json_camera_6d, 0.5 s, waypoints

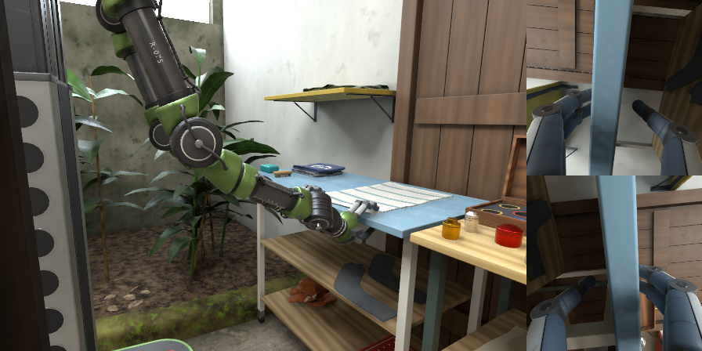R 317 127 936, 80 -14 58, -3 -98 -20, 50, tips 0 -34 145, 12 33 147, -12 33 147. L 199 91 1134, 92 -10 37, 3 98 19, 50, tips 0 34 146, 12 -33 147, -12 -33 147. Base. Camera 1073, 0 -98 -18
{"right": {"position": [0.317, 0.127, 0.936], "rotation": [-0.596, -0.140, 0.791, -0.030, -0.980, -0.196], "gripper": 0.050, "thumb": [0.000, -0.034, 0.145], "index": [0.012, 0.033, 0.147], "middle": [-0.012, 0.033, 0.147]}, "left": {"position": [0.199, 0.091, 1.134], "rotation": [0.385, 0.162, -0.908, 0.035, 0.981, 0.189], "gripper": 0.050, "thumb": [0.000, 0.034, 0.146], "index": [0.012, -0.033, 0.147], "middle": [-0.012, -0.033, 0.147]}, "base": [0.000, 0.000, 0.000]}

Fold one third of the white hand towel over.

{"right": {"position": [0.318, 0.131, 0.936], "rotation": [-0.595, -0.141, 0.791, -0.029, -0.980, -0.197], "gripper": 0.051, "thumb": [0.000, -0.034, 0.145], "index": [0.012, 0.033, 0.147], "middle": [-0.012, 0.033, 0.147]}, "left": {"position": [0.199, 0.096, 1.134], "rotation": [0.385, 0.163, -0.908, 0.033, 0.981, 0.190], "gripper": 0.050, "thumb": [0.000, 0.034, 0.146], "index": [0.012, -0.033, 0.147], "middle": [-0.012, -0.033, 0.147]}, "base": [0.000, 0.000, 0.000]}
